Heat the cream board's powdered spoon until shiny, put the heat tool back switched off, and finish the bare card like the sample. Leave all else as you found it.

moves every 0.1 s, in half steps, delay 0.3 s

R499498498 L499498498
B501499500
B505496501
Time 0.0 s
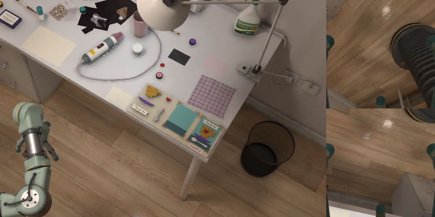C562 R414881408500600500425500566142t500418647i571541647m429541647e426829339 L332861471500600500575500434142t500582647i571459647m429459647e264816483

R499498498 B511491502
B516487503
B521482504
B526478505
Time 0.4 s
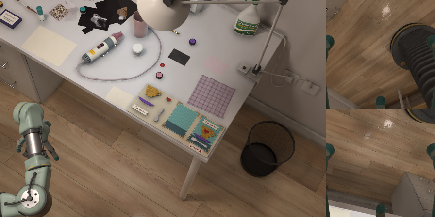C562 R415880409500600500425500566142t500418647i571541647m429541647e427829339 L332860471500600500575500434142t500582647i571459647m429459647e265816484

B531474506
B536471507
B540468507
B543465508
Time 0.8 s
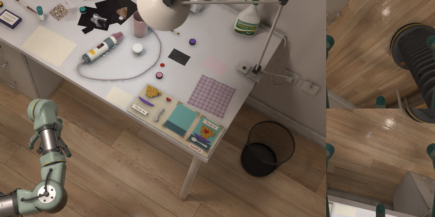C562 R427881412500600500424500565142t500418647i571541647m429541647e438829343 L344861474500600500576500435142t500582647i571459647m429459647e275816485

B546462509
B550459510
B553457510
B554456510
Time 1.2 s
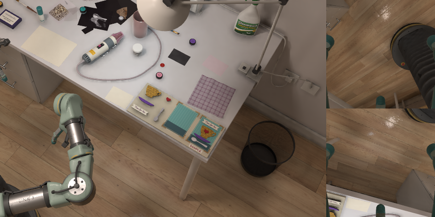C562 R448881419500600500423500563142t500418647i571541647m429541647e459829350 L363861479500600500577500437142t500582647i571459647m429459647e293816488

B556455510
B557454510
B557453511
B557453511
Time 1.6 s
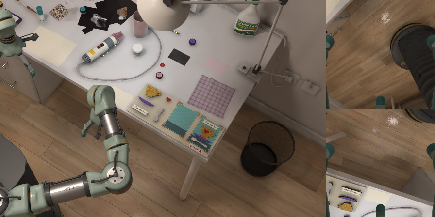C562 R475881429500600500421500561142t500418647i571541647m429541647e487829359 L388861486500600500579500439142t500582647i571459647m429459647e317816493

B557453511
B556454510
B555456510
B553458510
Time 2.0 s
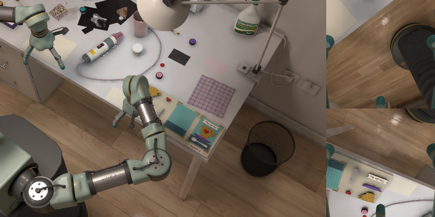C562 R504881440500600500419500558142t500418647i571541647m429541647e518829371 L415861494500600500581500442142t500582647i571459647m429459647e343816499

B550459510
B546461509
B543464508
B540468507
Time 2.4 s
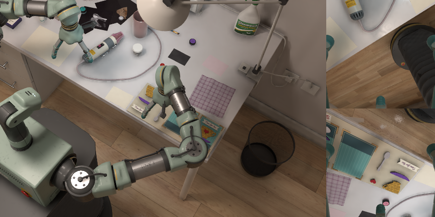C562 R530881452500600500417500556142t500418647i571541647m429541647e547829383 L440861503500600500583500444142t500582647i571459647m429459647e368816506

B536471507
B531475506
B526478505
B521482504
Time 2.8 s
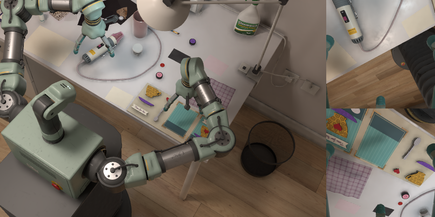C562 R551881461500600500416500554142t500418647i571541647m429541647e570829393 L460860510500600500584500446142t500582647i571459647m429459647e388816512

B516487503
B511491502
B506495501
hold
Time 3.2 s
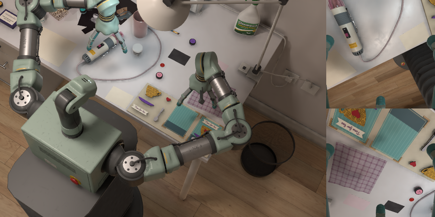C562 R563881467500600500415500553142t500418647i571541647m429541647e585829400 L471861515500600500585500447142t500582647i571459647m429459647e401816516

hold
hold
hold
hold
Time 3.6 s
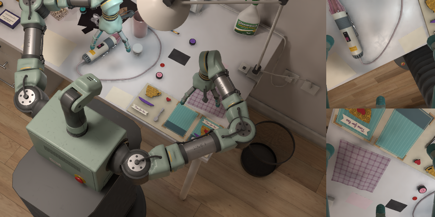C562 R565881468500600500415500553142t500418647i571541647m429541647e588829402 L473861516500600500585500448142t500582647i571459647m429459647e404816517

R503500494500496500500 L497506506500478500500t500495500i495503500m505503500
R503502485500490500500 L491512514500454500500t500488500i489506500m511506500
R508506476500482500500 L487522523500428500500t500488500i490506500m510506500
R509508470500478500500 L485528528500412500500t500490500i491505500m509505500
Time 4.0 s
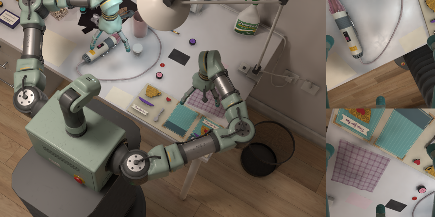C562 R565881468500600500415500552142t500418647i571541647m429541647e588829402 L473861516500600500585500448142t500582647i571459647m429459647e404816517

R515512465500472500500 L485532531500400500500t500494500i491505500m509506500
R517514459500468500500 L484534533500396500500t500495500i496502500m504502500
R518514457500466500500 L484532533502396499500t500495500i497502500m504502500
R517514455500466500500 L484532533502398499500t500499500m501500500e498546505
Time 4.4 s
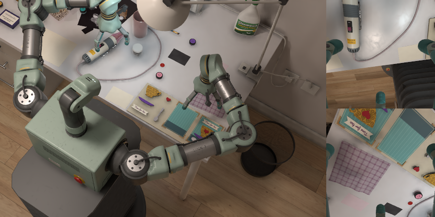C562 R567882464500600500410500543142t500418647i571541647m429541647e589830399 L471865520500600500599500489120t500568647i559466647m441466647e403820517

R520514456500466500500 L485534531500398500500t500496501i487508500m513507500
R520516456500466500500 L485536531500396500500t500501500i498501500m502501500
R520516456500466500500 L485538528500396500500t500498500
R518516457500464500500 L487538527500396500500t500498499i504498499
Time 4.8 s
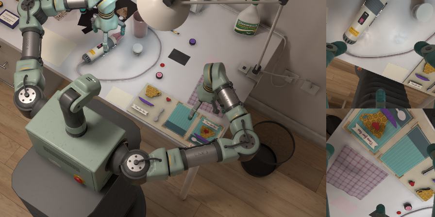C562 R570885457500600500403500524142t500418647i571541647m429541647e591831391 L469871527500600500587500550111t500564647i555468647m446468647e401827518

R519514454500464500500 L488540524500398500500
R519514454500464500500 L489540522501398502500
R518514457500466500500 L490542519501396502500
R517514459500468500500 L492544515500396500500e499538498
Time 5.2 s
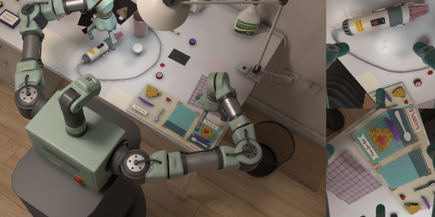C562 R574888449500600500400500502142t500418647i571541647m429541647e593832383 L467878532500600500540500592105t500561647i552470647m448470647e399835519

R515512465500472500500 L491546514500398500500e496532497
R513510468500476500500 L491544514502400499500e498534496
R508506476500482500500 L493538513500414500500e501526497
R506504481500486500500 L494528510500432500500e501520497
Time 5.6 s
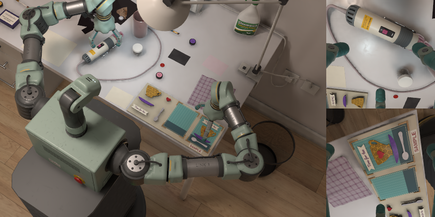C562 R577891442500600500402500482142t500418647i571541647m429541647e594832374 L465886535500600500478500598105t500560647i552470646m448470647e399842518

R503502489 L496518505500460500500e502510499
hold
hold
hold
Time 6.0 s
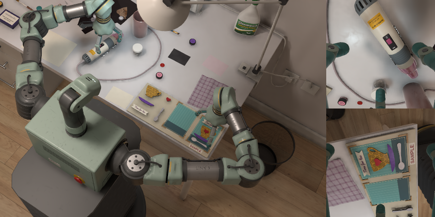C562 R579893438500600500404500471142t500418647i571541647m429541647e594833369 L464893538500600500434500575105t500560647i552470646m448470647e398847518

hold
hold
hold
R497494499 L496494497
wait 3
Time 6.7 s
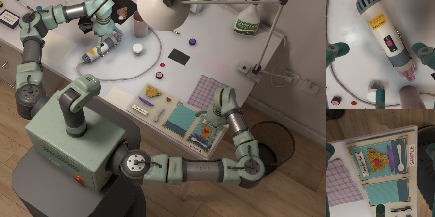C562 R579893438500600500405500470142t500418647i571541647m429541647e594833369 L464893538500600500431500573105t500560647i552470646m448470647e398847518

hold
L503504489495498496500
L508512477490498489500
L514520466484498483500
L514524463481498481500
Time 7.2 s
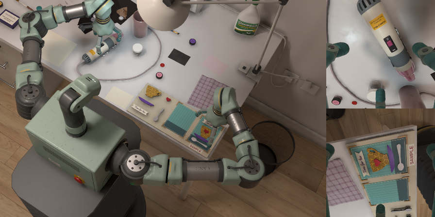C562 R579893438500600500405500470142t500418647i571541647m429541647e594833369 L464893538500600500431500573105t500560647i552470646m448470647e397847518

L511524469485498485500
L508526480490498489500
L503526489
L500526496
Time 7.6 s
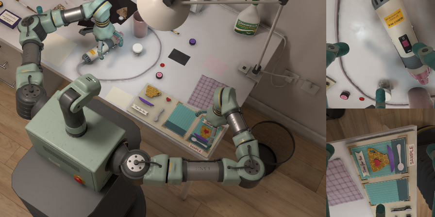C562 R579893438500600500405500470142t500418647i571541647m429541647e594833369 L467897532509599491431513571105t500560647i552470646m448469647e396853517

L499518498
hold
L504512503
R498498501 L508512507
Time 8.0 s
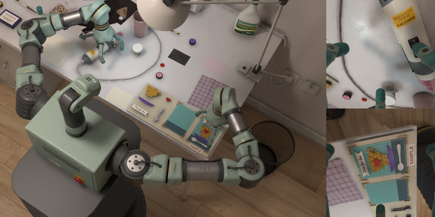C562 R579892438500600500405500470142t500418647i571541647m429541647e594833369 L468900530512599488431517570105t500560646i552470646m448469647e395857516

L511512512
L510512511t500501501
L507512505
L504508503496502497500
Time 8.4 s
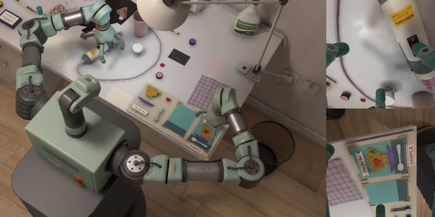C562 R579893438500600500405500470142t500418647i571541647m429541647e594833369 L469901531511599490431515570105t500560646i552470646m448469647e396857516

L499496503t500501502
L493484508499502498500
L471490522505502506500
L448504534514502513500
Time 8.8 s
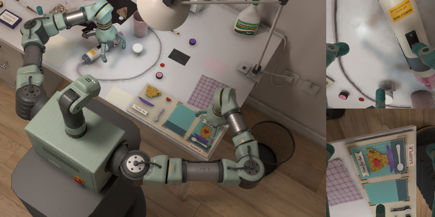C562 R579893437500600500405500470142t500418647i571541647m429541647e594833369 L470901532511599490430515570105t500560646i552470646m448469647e398856516

L440520536517502516500t500500499
L447528532516500514500
L466536522510500511500
L481542512
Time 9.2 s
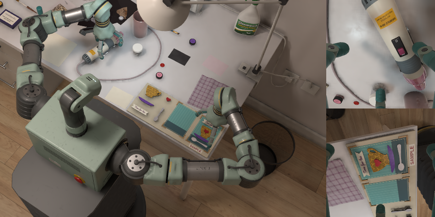C562 R579893438500600500405500470142t500418647i571541647m429541647e594833369 L464901537506600494430508571105t500561648i552470646m448469647e396854517

L493544504
L497542499
L499526498
L499512498
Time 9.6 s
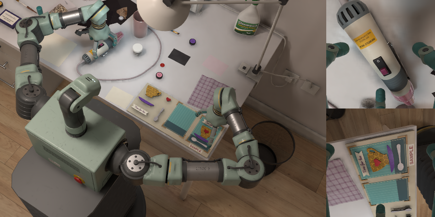C562 R579893438500600500405500470142t500418647i571541647m429541647e594833369 L459907541500600500430500572105t500561647i552470646m448469647e393855516

hold
hold
hold
Lt500477500i488506501m512507500
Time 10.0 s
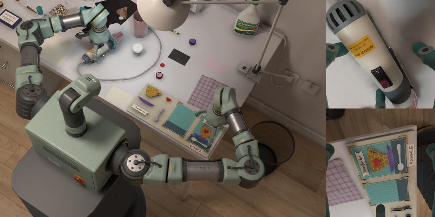C562 R579893438500600500405500470142t500418647i571541647m429541647e594833369 L458912541500600500430500571105t500561647i552470646m448469647e393858515

Lt500479503
Lt500485504i490506500
Lt500487503i490506499m508505499
Lt500484501i493505499m507505499
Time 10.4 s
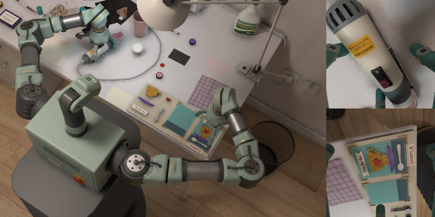C562 R579893438500600500405500470142t500418647i571541647m429541647e594833369 L458912541500600500430500571092t500551648i548472647m452472647e393858515

Lt500480499i493506499m503503499
Lt500479497i497504499m499500500
Lt500477495i499504500m497500500
Li502506500m495503501
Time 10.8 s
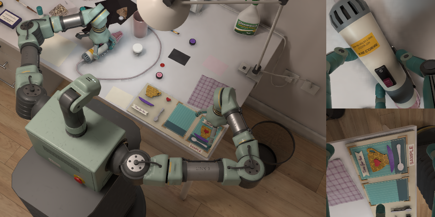C562 R579893438500600500405500470142t500418647i571541647m429541647e594833369 L458912541500600500430500571066t500534651i538477646m462477646e393858515

Li504510501m494507501
Li505514500m494512500
Li505515500m495514500
hold
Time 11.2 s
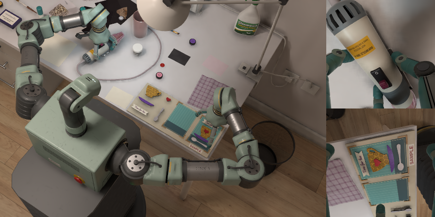C562 R579893438500600500405500470142t500418647i571541647m429541647e594833369 L458912541500600500430500571067t500527652i539472646m460472647e393858515

L499494498
L496476497
L495452494
L493422488
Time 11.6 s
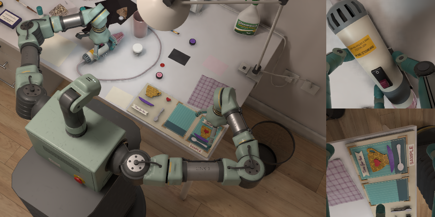C562 R579893438500600500405500470142t500418647i571541647m429541647e594833369 L459912541500600500430500572067t500529652i540474647m460473647e393858515

L497404477501502502500
L514406466503518510500
L534420453505534518500
L557440441507550526500
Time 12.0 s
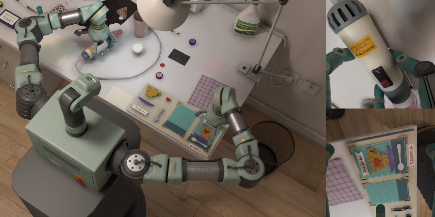C562 R579893438500600500405500470142t500418647i571541647m429541647e594833369 L458904540500600500430500571067t500529652i540474647m460474647e392854516

L568452432507556530500e608422516
L575458429507560535500e621414506
L574458427507560535500e629406495
L573458428509562534500
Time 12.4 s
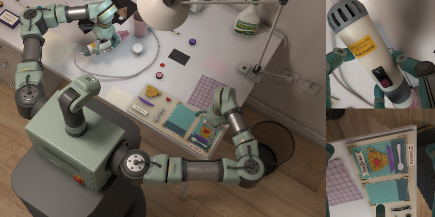C562 R579893438500600500405500470142t500418647i571541647m429541647e594833369 L464891532489599504447491584067t500529652i540475647m460474647e399843518

L573458428508560532500
L573458428508560532500
L573460428506560533500
L573460428506560533500
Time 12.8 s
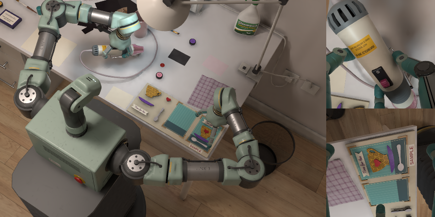C562 R579893438500600500405500470142t500418647i571541647m429541647e594833369 L477884520472595516485479597067t500529652i540475647m460474647e420827518

L572462426508560532500
L568474428507560530500
L566490431507560530500
L559514437507558530500
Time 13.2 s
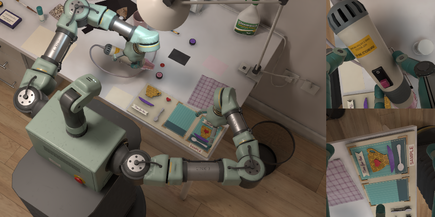C562 R579893438500600500405500470142t500418647i571541647m429541647e594833369 L490878507462587532525476594067t500529652i540474647m460474647e443815510

L554530444506554529500
L545538452506546524500
L536534461504538520500
L521522475504524512500
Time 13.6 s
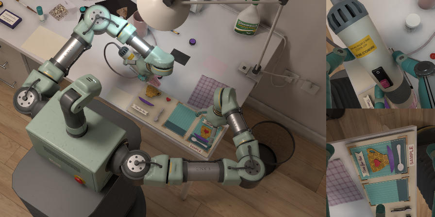C562 R579893438500600500405500470142t500418647i571541647m429541647e594833369 L502877496462578550561480577067t500529652i540474647m459474647e462808497

hold
hold
hold
hold
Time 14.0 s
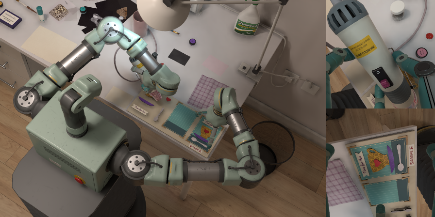C562 R579893438500600500405500470142t500418647i571541647m429541647e594833369 L508883490465572560577486562067t500529652i540474647m459474647e474810488

L495496496
L495496494498500501500
L494496492
L495496494
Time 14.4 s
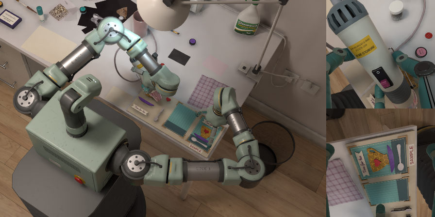C562 R579893438500600500405500470142t500418647i571541647m429541647e594833369 L508883490465572560578486561067t500529652i540474647m459474647e474811488

L495496494
L495496494
L494496492e503510501
L494496492
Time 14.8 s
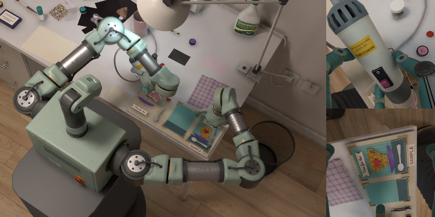C562 R579893438500600500405500470142t500418647i571541647m429541647e594833369 L508883489465572560578487562067t500529652i540474647m459474647e474810488

L494498492
L495496494
L495496494
L494496492
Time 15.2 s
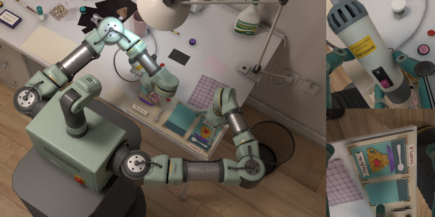C562 R579893438500600500405500470142t500418647i571541647m429541647e594833369 L507883488465572560578487562067t500529652i540474647m459474647e474811488

L494496492
L492496493
L493496495
L493496495
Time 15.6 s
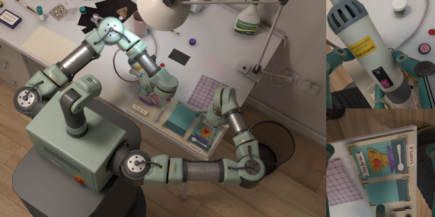C562 R579893438500600500405500470142t500418647i571541647m429541647e594833369 L506883487465572560578487562067t500529652i540474647m459474647e474811488

L495496494
L494496492
L494496492
L494496492
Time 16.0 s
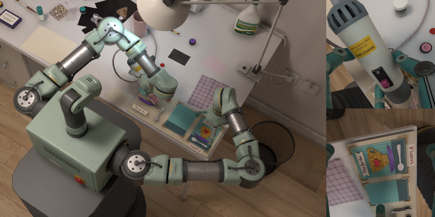C562 R579893438500600500405500470142t500418647i571541647m429541647e594833369 L506883487465572560578487561067t500529652i540474647m459474647e474811488

L495498494
L495498494
L494498492
L494496492
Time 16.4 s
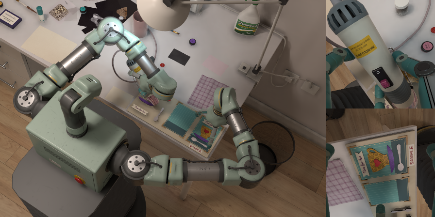C562 R579893438500600500405500470142t500418647i571541647m429541647e594833369 L505883485465572560578487562067t500529652i540474647m459474647e474811488

L494496492
L495496494
L495496494
L495496494
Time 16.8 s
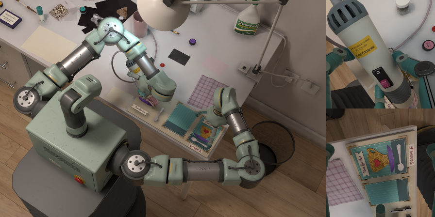C562 R579893438500600500405500470142t500418647i571541647m429541647e594833369 L504883484465572560578487562067t500529652i540474647m459474647e474811488

L494496492
L494496492
L494496492
L495496494
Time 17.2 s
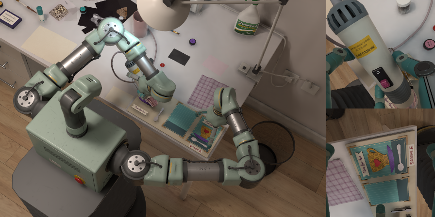C562 R579893438500600500405500470142t500418647i571541647m429541647e594833369 L504883484465572560578487562067t500529652i540474647m459474647e474811488

hold
L496496497
hold
hold
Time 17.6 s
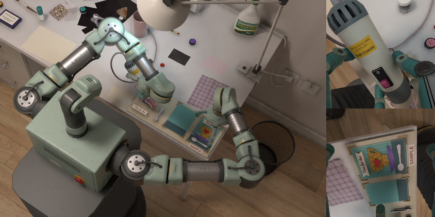C562 R579893438500600500405500470142t500418647i571541647m429541647e594833369 L503883483465572560578487562067t500529652i540474647m459474647e475811488

hold
L496496497
L495496494
L494496492
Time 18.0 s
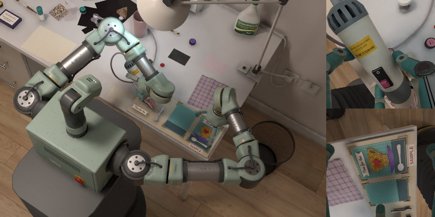C562 R579893438500600500405500470142t500418647i571541647m429541647e594833369 L503883482465572560578487562067t500529652i540474647m459474647e475811488

L494496492
L495496494
L495498494
L494498492
